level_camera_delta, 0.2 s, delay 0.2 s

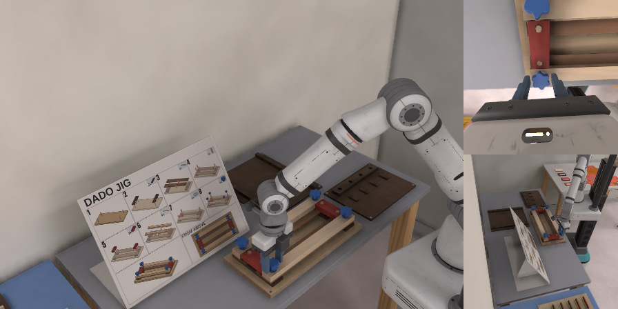R 73 993 978, 0 100 0, 71 -1 70, 44. Base. Camera 1922, -2 55 84, 100 4 0

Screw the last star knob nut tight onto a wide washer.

R500499500500501500487 B500500500
